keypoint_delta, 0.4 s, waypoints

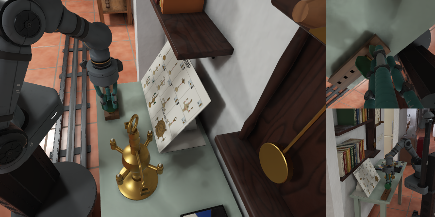R -180 642 584, 0 100 0, 23 0 -97, 25. Base. Camera 726, 4 75 66, 100 -5 0

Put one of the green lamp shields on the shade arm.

R500500500506500476494500524
